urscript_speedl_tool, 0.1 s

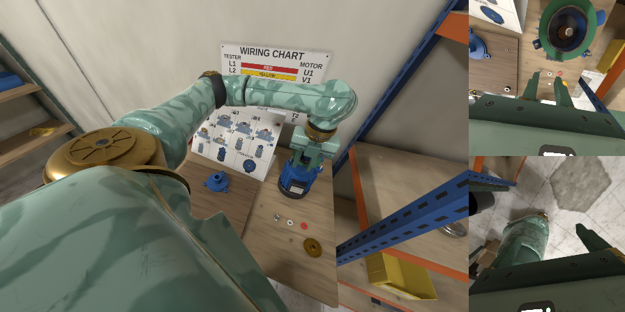R 329 613 -202, 0 100 -1, 47 -1 -88, 110. L 212 371 318, -1 100 -1, 92 0 -39, 30. Base. Head 55 46. Camera 600, 0 72 69, 100 0 0

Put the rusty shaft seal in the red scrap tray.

speedl(in_tool([0.000, 0.000, 0.000, 0.00, 0.00, 0.00]), a=5) # right
rq_move(0) # right
speedl(in_tool([0.233, 0.044, 0.014, 0.00, 0.00, 0.00]), a=5) # left
rq_move(185) # left
set_base([0.000, 0.000, 0.00])
set_head([0.00, 0.00])
